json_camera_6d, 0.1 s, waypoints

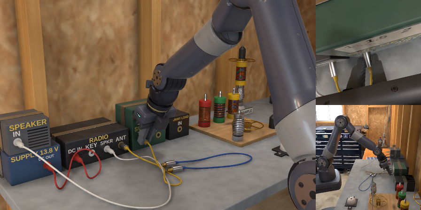R -38 98 1013, -30 75 59, 78 -16 60, 14. Camera 1256, 0 -97 -26
{"arm": {"position": [-0.038, 0.098, 1.013], "rotation": [-0.545, -0.640, 0.542, 0.782, -0.156, 0.603], "gripper": 0.014}}

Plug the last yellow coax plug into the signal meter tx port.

{"arm": {"position": [-0.044, 0.094, 1.019], "rotation": [-0.540, -0.653, 0.532, 0.781, -0.152, 0.606], "gripper": 0.000}}
